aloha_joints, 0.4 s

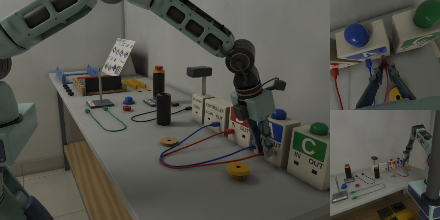R joints 6 54 -9 71 29 38 -45, 742 -88 909, 38 11 -92, 26 -97 -1, 16. Torso joints 374. Base. Camera 330 -764 1244, 18 94 -29, 98 -19 0
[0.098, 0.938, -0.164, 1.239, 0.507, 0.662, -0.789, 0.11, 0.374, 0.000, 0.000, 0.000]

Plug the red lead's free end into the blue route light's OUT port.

[0.092, 0.959, -0.168, 1.199, 0.503, 0.672, -0.775, 0.00, 0.374, 0.000, 0.000, 0.000]
